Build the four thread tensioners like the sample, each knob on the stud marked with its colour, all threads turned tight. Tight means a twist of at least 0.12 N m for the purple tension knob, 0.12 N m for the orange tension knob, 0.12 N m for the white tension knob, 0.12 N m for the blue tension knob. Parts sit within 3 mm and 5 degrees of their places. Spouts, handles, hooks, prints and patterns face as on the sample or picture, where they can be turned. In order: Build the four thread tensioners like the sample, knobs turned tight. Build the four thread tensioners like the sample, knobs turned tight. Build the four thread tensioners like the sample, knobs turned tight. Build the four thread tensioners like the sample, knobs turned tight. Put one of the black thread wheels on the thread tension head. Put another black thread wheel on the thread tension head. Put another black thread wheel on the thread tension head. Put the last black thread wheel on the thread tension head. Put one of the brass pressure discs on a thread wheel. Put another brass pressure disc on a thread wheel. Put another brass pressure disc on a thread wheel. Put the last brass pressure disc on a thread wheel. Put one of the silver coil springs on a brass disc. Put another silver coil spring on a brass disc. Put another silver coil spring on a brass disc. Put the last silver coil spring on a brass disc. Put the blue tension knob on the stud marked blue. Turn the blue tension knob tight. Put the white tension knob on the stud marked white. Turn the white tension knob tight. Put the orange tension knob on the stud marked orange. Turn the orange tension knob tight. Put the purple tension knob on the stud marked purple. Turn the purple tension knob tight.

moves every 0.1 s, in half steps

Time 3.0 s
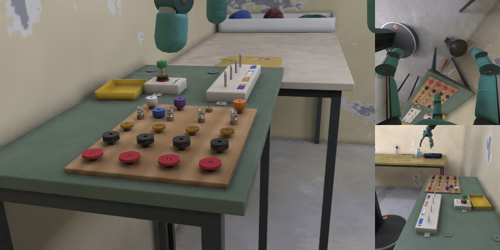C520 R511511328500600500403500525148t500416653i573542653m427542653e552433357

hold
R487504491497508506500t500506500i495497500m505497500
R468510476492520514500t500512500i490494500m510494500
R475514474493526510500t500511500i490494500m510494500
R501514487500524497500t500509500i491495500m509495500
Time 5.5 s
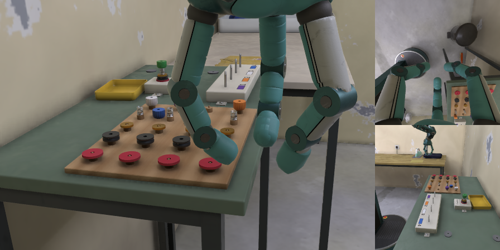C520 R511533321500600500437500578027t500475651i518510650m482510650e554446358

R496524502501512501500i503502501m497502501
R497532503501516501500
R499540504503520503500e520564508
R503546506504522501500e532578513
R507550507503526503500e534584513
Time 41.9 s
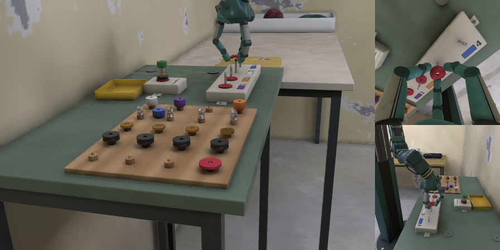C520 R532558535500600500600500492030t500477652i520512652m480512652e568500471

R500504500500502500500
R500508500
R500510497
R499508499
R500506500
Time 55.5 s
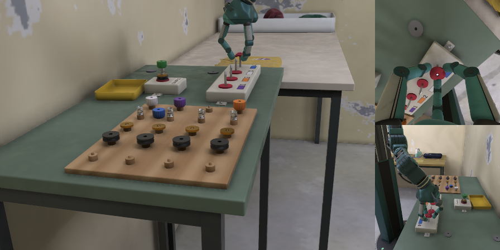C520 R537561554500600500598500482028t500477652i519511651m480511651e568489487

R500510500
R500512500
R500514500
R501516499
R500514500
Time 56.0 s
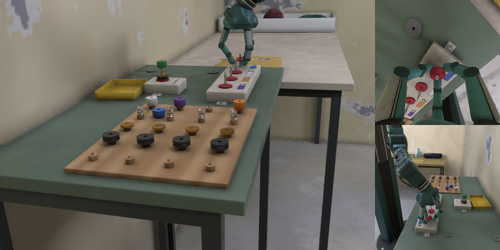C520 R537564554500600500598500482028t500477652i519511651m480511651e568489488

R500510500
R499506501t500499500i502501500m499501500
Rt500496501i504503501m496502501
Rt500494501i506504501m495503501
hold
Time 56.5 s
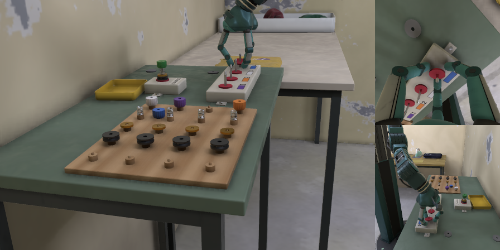C520 R537566554500600500598500482035t500473652i522513652m477513652e568488489

hold
hold
hold
hold
hold
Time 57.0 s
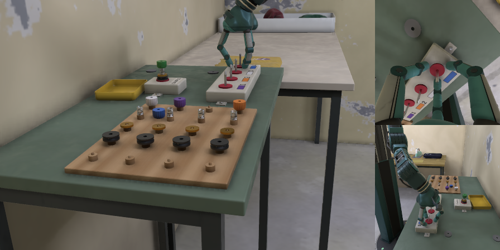C520 R537566554500600500598500482041t500471653i525514652m475514652e568488489

hold
R501486499t500501500
R500468497t500505498i495497498m505497498
R494448489500498500500t500502500i499499500m501499500
R485436475500494500500t500504499i496497499m504497499
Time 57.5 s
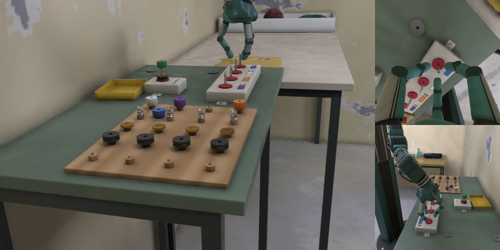C520 R536558552500600500599500483035t500474652i523513652m478513652e568490486

R476442456500492500500t500499501i501501501m499501501
R465458438499490499500
R456478421499490499500
R451494411499490499500t500499500
R449502407500490500500
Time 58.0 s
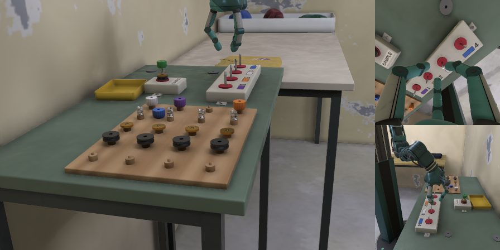C520 R526550534500600500600500492037t500473653i523513652m477513652e566499472

R448500409499490501500
R449500407499490501500
R449500407500488500500
R448502409500488500500
R448500409497490500500
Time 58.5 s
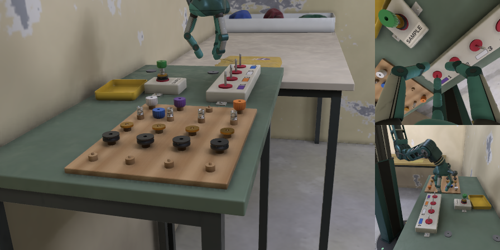C520 R513550512500600501600500501037t500473653i523514652m477513652e565505456

R448500409497490500500
R448500409499490501500
R448500409500490500500
R449500407500490500500
R448500409499490501500
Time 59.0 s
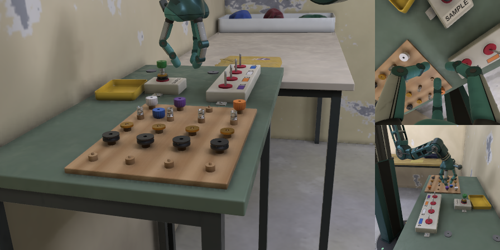C520 R498550485500600501599499511037t500473653i523514652m477513652e565507447

R449500407499490501500
R449500407499490501500
R448500409499490501500
R448500409499490501500
R448500409500490500500
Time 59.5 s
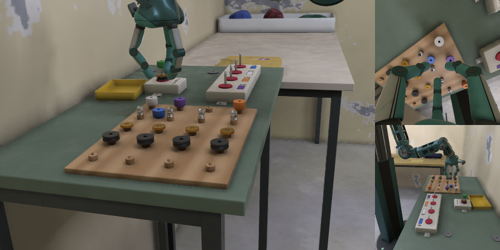C520 R484550461500600500598500520037t500473653i523514652m477513652e562507441

R449500407500490500500
R448500409499490501500
R448500409499490501500
R450500410499490501500
R454510417499490501500
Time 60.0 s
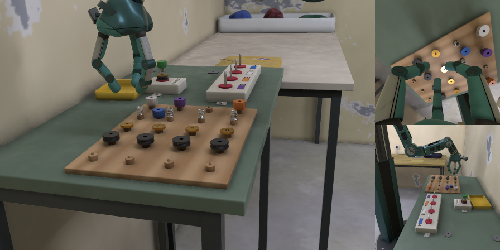C520 R470550436500600501596500529037t500473653i523514652m477513652e553505436

R459524427500488500500
R468538440500488500500
R476546456499490501500
R485542472499492501500
R491530483499494501500
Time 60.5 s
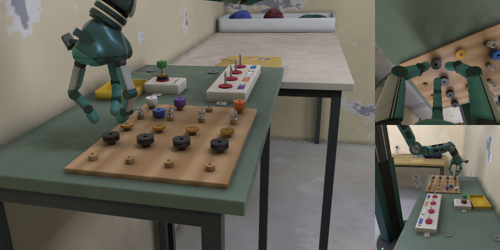C520 R463560424500600501593500538037t500473653i523514652m477513652e546502433

R495516493499496501500
R500508500
hold
hold
R500500500
hold
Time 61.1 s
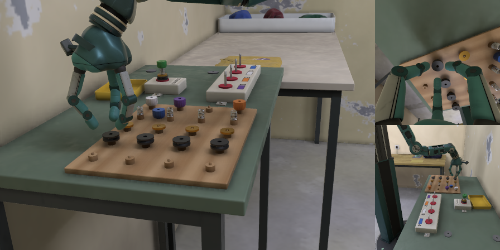C520 R463562424500600500592500539037t500473653i523514652m477513652e545502432

R500502500
R500508500
R500516500
R500522500
R500526500
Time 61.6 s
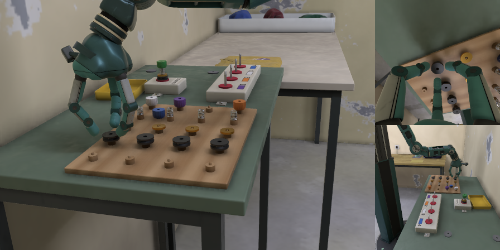C520 R463566424500600500592500539037t500473653i523514652m477513652e545502432

R500520500
R500512500
hold
hold
Rt500503500i498499500m502499500
Rt500505500i496498500m504498500
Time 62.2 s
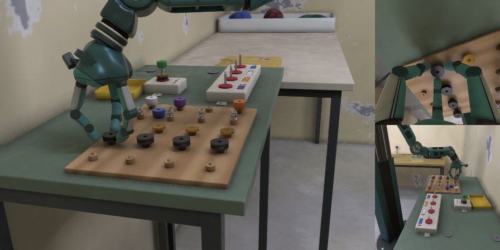C520 R463568424500600500592500539036t500473653i523513652m477513652e545502432

Rt500505500
Rt500504500i496498500m504498500
Rt500503498i496497498m504498498
Rt500503498m504498498
Rt500504499i495497498m505497498
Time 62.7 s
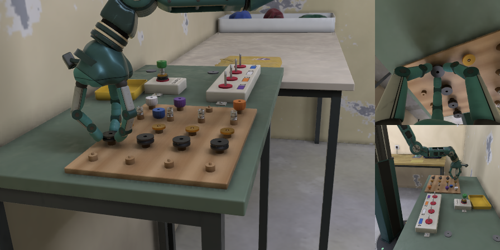C520 R463568424500600500592500539027t500479652i519511652m481511652e545502432

Ri496498499m504498499
hold
hold
hold
R500490500
R500476503
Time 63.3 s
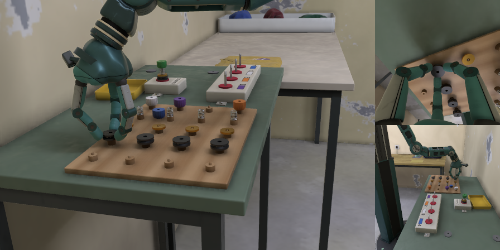C520 R463568424500600500592500539027t500479653i519511652m481511652e545502432

R509452511500504500500
R518436522500508500500
R531440540500510500500
R543456556500512497500
R554478571500512497500
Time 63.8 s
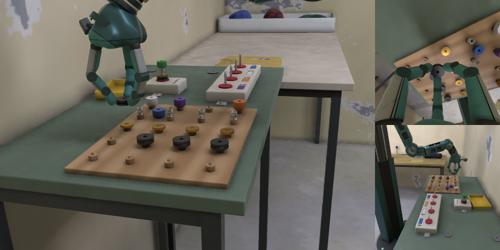C520 R470553433500600500595500531027t500479653i519511652m481511652e551505435

R560492580500512500500
R564500584500514500500
R566502585501514499500
R564502584501512499500
R564500584501512499500
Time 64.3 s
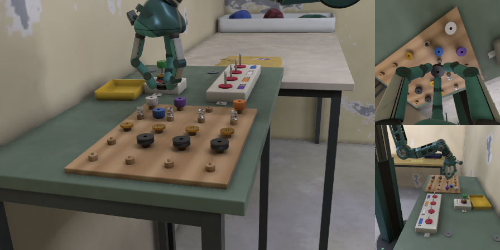C520 R486553453499600500598501521027t500479653i519511652m481511652e565508438

R563500585501514499500
R564500584501514499500
R564500584501512499500
R564500584501512499500
R564502584501514499500
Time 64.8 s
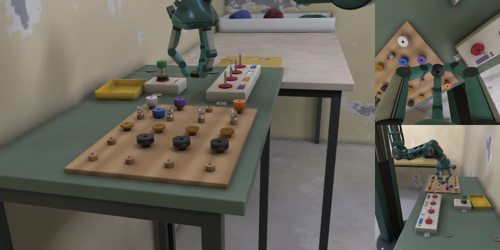C520 R505553478500600500600500508027t500479653i519511652m481511652e573509439

R563500582500514500500
R558500578500514500500
R551500569501512499500
R542500555501512499500
R531502540501512499500
